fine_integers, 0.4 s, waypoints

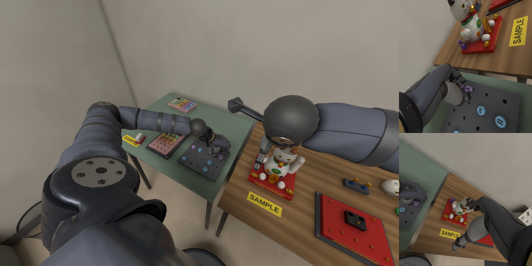R 433 85 270, 0 0 -100, 100 0 0, 96, tips 15 -12 123, 21 106 124, 4 106 125, -13 107 122, -28 104 102. L 488 260 50, 3 -2 -100, -83 55 -3, 5, tips 15 -32 124, 16 -59 125, 7 -44 70, -10 -41 61, -21 -40 55. Base. Camera 111 55 601, 53 49 -69, 67 -74 0
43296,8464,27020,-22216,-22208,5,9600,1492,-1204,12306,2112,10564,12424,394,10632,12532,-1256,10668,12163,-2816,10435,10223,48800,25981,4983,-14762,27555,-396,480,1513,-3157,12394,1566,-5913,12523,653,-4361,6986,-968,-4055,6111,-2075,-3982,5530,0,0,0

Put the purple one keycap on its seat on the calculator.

43276,8477,27036,-22218,-22210,3,9600,1492,-1200,12307,2113,10562,12425,393,10631,12533,-1256,10666,12164,-2816,10434,10224,45791,33268,5945,-14779,27558,-390,0,1682,-4567,11946,1802,-4538,12013,657,-4364,6557,-966,-4101,5791,-2080,-3977,5315,0,1,-1
